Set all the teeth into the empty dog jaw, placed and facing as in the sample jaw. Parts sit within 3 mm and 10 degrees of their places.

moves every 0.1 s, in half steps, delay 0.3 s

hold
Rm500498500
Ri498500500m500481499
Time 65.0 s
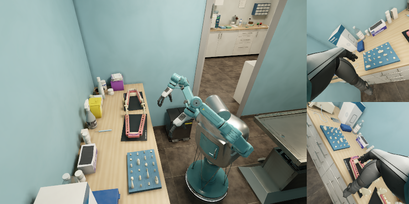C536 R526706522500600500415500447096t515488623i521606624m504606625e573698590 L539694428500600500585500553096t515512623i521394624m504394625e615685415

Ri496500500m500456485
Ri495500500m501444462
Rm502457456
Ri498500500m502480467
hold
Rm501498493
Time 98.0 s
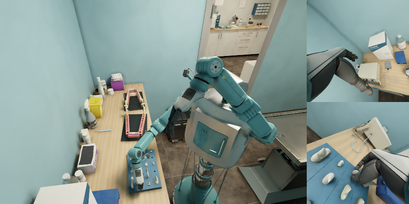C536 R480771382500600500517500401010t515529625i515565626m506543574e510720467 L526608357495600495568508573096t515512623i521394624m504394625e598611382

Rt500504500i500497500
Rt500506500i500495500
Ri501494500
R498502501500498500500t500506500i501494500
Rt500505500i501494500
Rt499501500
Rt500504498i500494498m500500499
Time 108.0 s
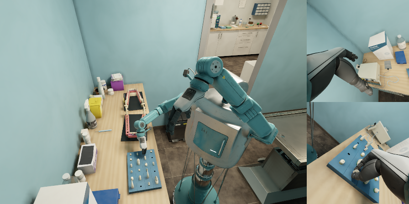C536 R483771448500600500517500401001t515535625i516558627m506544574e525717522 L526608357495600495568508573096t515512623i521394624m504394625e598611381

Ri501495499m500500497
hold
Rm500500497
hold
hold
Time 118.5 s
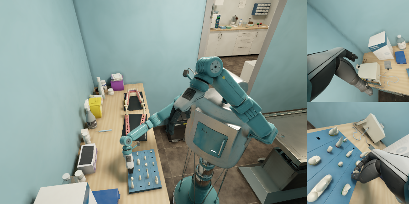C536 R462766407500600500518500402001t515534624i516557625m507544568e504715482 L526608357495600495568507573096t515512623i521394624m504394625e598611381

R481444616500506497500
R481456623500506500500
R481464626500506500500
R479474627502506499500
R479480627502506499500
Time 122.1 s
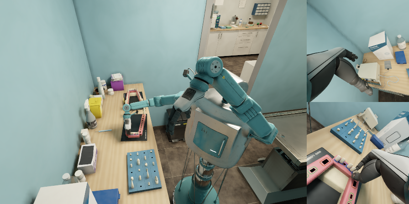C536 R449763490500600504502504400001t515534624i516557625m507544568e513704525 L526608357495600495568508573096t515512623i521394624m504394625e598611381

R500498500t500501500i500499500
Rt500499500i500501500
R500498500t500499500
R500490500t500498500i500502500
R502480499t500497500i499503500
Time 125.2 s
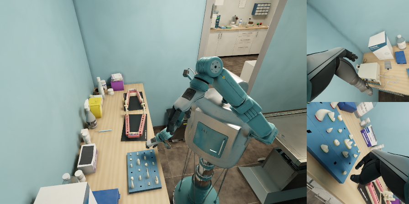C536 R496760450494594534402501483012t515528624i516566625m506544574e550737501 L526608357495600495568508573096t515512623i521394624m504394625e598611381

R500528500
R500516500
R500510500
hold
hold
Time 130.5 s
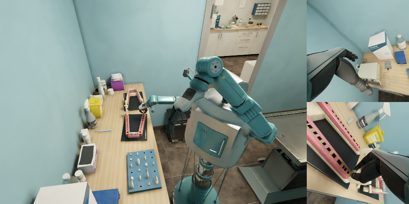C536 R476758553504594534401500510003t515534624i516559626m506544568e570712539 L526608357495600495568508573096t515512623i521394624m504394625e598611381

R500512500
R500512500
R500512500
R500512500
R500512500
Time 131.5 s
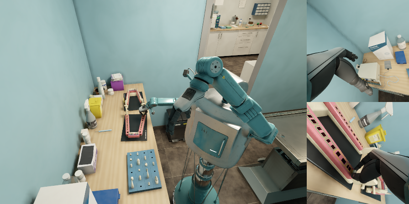C536 R476763553503594534400500509003t515534624i516559626m506544568e571714537 L526608357495600495568508573096t515512623i521394624m504394625e598611381

R500498500t501501500i500499500
Rt500500499i500501500
R500496500t500499500
R500488500t500498500i500502500
R500478497t500497500i500502500
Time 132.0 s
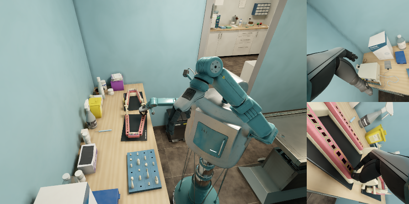C536 R476763553503594534400500509004t516533624i516560626m506544568e571714537 L526608357495600495568508573096t515512623i521394624m504394625e598611381

R502466476497498500500t500496500i500504500
R504458449496496501500i499505500m500500502
R504462416493496501500
R504472391492494499500m500500502
R504482378490492500500t500499500m500500502
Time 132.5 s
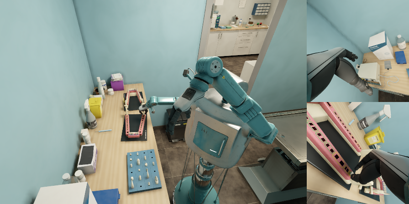C536 R477756548502594533400500508010t516529624i516564626m506544569e571712538 L526608357495600495568508573096t515512623i521394624m504394625e598611381

R502486375490492500500m500500502e475522484
R497490376489492499500m500500502
R493494376489492499500m500500502
R487498376489492499500i500499499
R485498375489492499500
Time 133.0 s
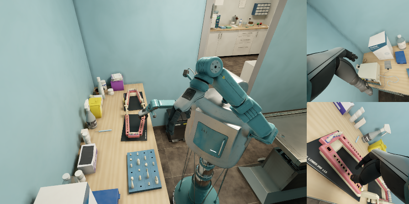C536 R477751517500597525400500501012t515528624i515566626m507544572e566718534 L526608357495600495568508573096t515512623i521394624m504394625e598611381

R483500377487492500500m500499501
R480502376487492500500
R476504377489492499500
R473504380489492499500
R470506379489492499500
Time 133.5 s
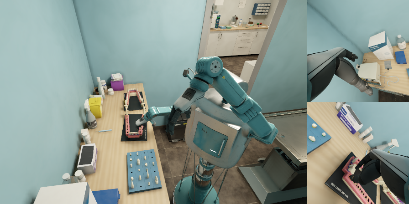C536 R473751483499599515400500494011t515528624i515565625m507543574e550727522 L526608357495600495568508573096t515512623i521394624m504394625e598611381

R465510380489492499500
R464514381489492499500
R462516385489492499500
R465518403490494500500
R471520424493494501500
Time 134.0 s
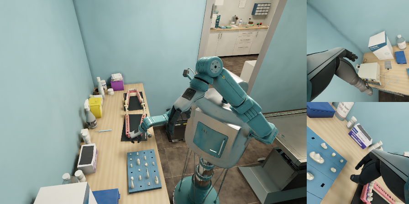C536 R465753450500600506401501487011t515528624i515565625m507543574e533732502 L526608357495600495568508573096t515512623i521394624m504394625e598611381

R482520453494496499500
R489516476496498501500
R495510491
hold
hold
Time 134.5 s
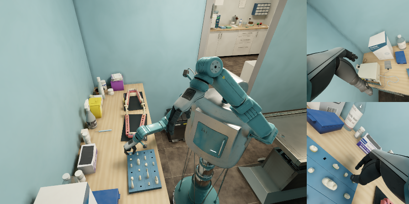C536 R458758433501600501401501483011t515528624i515565625m507543574e527733489 L526608357495600495568508573096t515512623i521394624m504394625e598611381

R501520502
R501540502e510504510
R503550500
R501550502
R500542500
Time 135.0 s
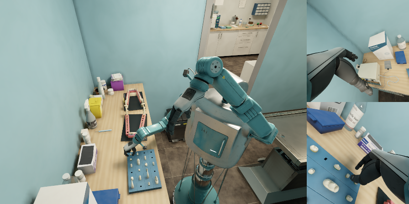C536 R458762432500600500402500483011t515528624i515565625m507543574e529733490 L526608356495600495568507573096t515512623i521394624m504394625e598611381

R500526500
R500514500
R500508500
hold
hold
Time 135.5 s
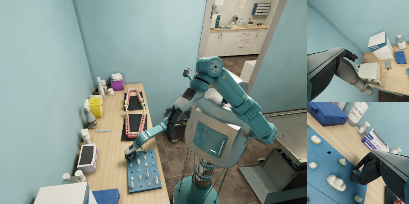C536 R458771432500600500402500483011t515528624i515565625m507543574e531734490 L526608357495600495568508573096t515512623i521394624m504394625e598611381

Rt500502500i500499500
Rt500504500i500497500
hold
Rt499504500i500497500
Rt499503500i500496500
Rt499503500
Rt500503500i500496500
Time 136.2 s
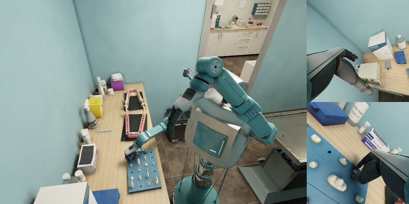C536 R458771432500600500402500483006t515532624i515563625m507543574e531734490 L526608357495600495568508573096t515512623i521394624m504394625e598611381

Rt500501500i500498500
Rt501502499i501497499m500500499
Rt501503499i501496499m500500497
Rt501505499i501495499
Rm500500497
Rm500500497
Rt500504499m500500497
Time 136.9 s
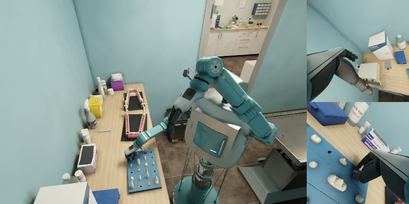C536 R458771432500600500402500483003t515534624i516560625m507543573e531734490 L526608357495600495568508573096t515512623i521394624m504394625e598611381

hold
hold
R500498500
R500490500
R498468501
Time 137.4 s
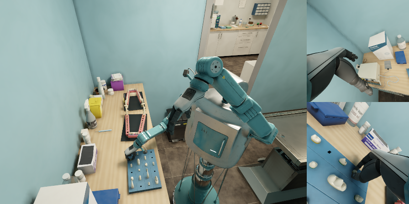C536 R458771432500600500402500483002t515534624i516560626m507543568e531734490 L526608357495600495568508573096t515512623i521394624m504394625e598611381

R497446510
R492434539
R485434572500502500500
R480444599
R478454613
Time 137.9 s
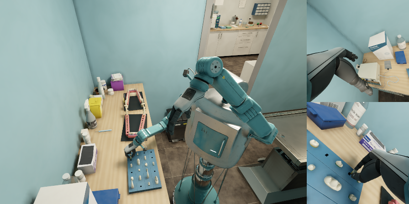C536 R457762436500600500401500483002t515534624i516560626m507543568e529733493 L526608356495600495568507573096t515512623i521394624m504394625e598611381

R478464618
R478470618
R477474621
R476478622
R476482622500502500500
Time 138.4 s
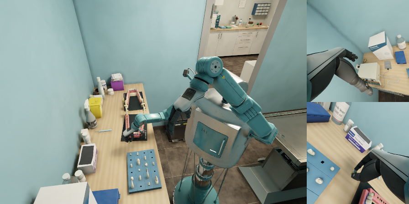C536 R452750465500600500401500483002t515534624i516560626m507543568e530727511 L526608357495600495568507573096t515512623i521394624m504394625e598611381

R476484622
R476488622
R476490622
R477494624
R477498624
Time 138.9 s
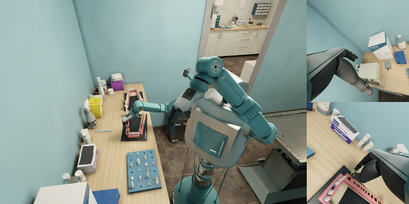C536 R445745498500600499401500484002t515534624i516560626m507543568e534720524 L526608357495600495568507573096t515512623i521394624m504394625e598611381

R477504624
R476510622
R477520621
R478530616501502502500
R482542592
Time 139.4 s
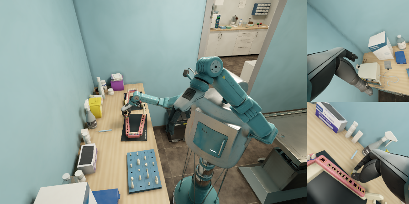C536 R439745531500600499401500484002t515534624i516560626m507543568e532713531 L526608357495600495568508573096t515512623i521394624m504394625e598611381

R486548564503502500500
R494542535
R498530514
R500516503
hold
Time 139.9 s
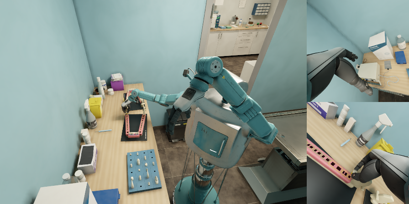C536 R435756552500600499401500485002t515534624i516560626m507543568e524707532 L526608357495600495568508573096t515512623i521394624m504394625e598611381

hold
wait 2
R500504500
R500508500
R499512498
R499512498
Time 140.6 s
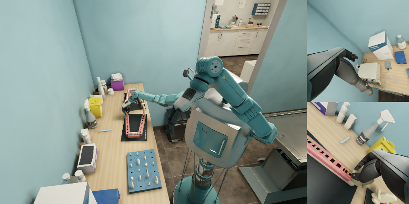C536 R435758552500600500401500485002t515534624i516560626m507543568e524707531 L526608357495600495568508573096t515512623i521394624m504394625e598611381

R500512500
R500512500
R500512500
R500512500
R500510500
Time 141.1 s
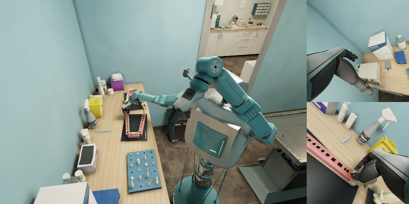C536 R435761552500600500401500485002t515534624i516560626m507543568e523708530 L526608357495600495568508573096t515512623i521394624m504394625e598611381

R500506500
hold
hold
hold
Rt500501500i500499500
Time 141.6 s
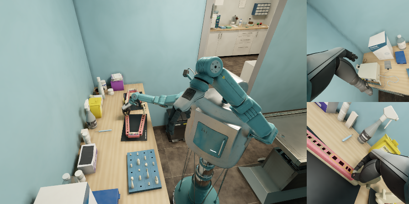C536 R435763552500600500401500485002t515534624i516560626m507543568e523708530 L526608357495600495568508573096t515512623i521394624m504394625e598611381

R500498500t500499500i500501500
R500496500i500501500
R500490500t500498500i500502500
R500478497t500498500i500503500
R507464480t500495500i499505500
R517454457t500498500i499501500m500500502
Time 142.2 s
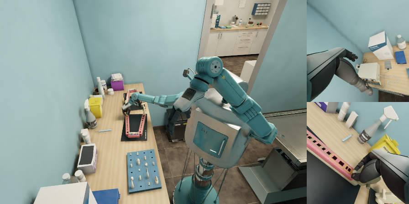C536 R435763552500600500401500485004t515533625i516561626m507543568e523708530 L526608357495600495568508573096t515512623i521394624m504394625e598611381

R528458425t500496500i499504500m500501503
R536466399t500497500m500501504
R540476385m500500502
R540484381499498498500m499500502
R535488379m499500502
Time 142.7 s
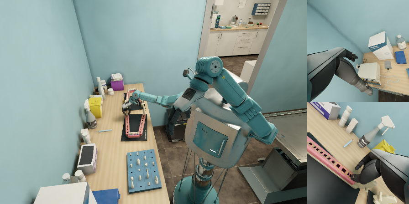C536 R439753541500600501401500486011t515529624i515565626m507544570e533714531 L526608357495600495568507573096t515512623i521394624m504394625e598611381

R534490378
R533492379
R531496377m500500501
R529498377
R527498378
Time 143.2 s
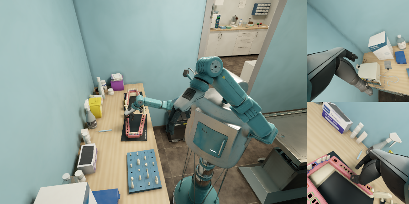C536 R449749509500600501401500485014t515527624i515567626m506544573e540722526 L526608357495600495568507573096t515512623i521394624m504394625e598611381

R525500379
R524500378498498501500
R521502377
R519504377
R517506375
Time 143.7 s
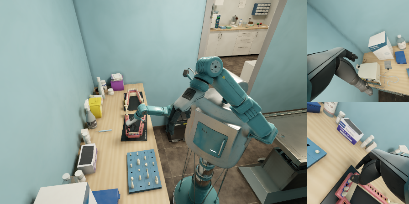C536 R457748476500600500401500485014t515527624i515568626m506544574e537728515 L526608357495600495568508573096t515512623i521394624m504394625e598611381

R516506377
R514508378499498498500
R513510376
R510512376
R507512375
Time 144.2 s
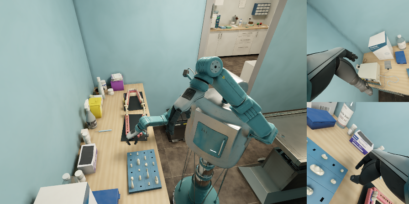C536 R462749443500600500401500484014t515527624i515568626m506544574e529732495 L526608357495600495568508573096t515512623i521394624m504394625e598611381

R506516377
R504520381
R505522398
R503522419e490484447
R502522450e486486478
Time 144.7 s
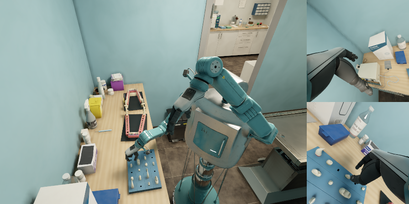C536 R464753410500600500401500484014t515527624i515568626m506544574e525731469 L526608357495600495568508573096t515512623i521394624m504394625e598611381

R500520477e488492494
R499512493
R499504498500498500500
hold
hold
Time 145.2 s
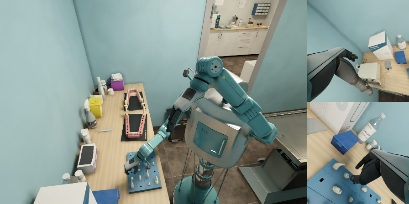C536 R464758395500600500401500483014t515527624i515568626m506544574e523728462 L526608357495600495568507573096t515512623i521394624m504394625e598611382

R500518500
R500538500
R500550500
R500550500
R500540500
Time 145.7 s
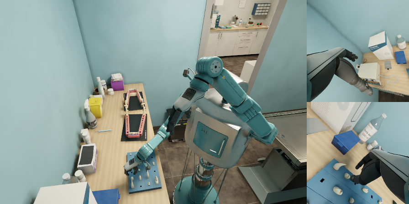C536 R464759395500600500402500483014t515527624i515568626m506544574e523729462 L526608357495600495568508573096t515512623i521394624m504394625e598611382

R500526500
R502514499
R502508499
R500502500
hold
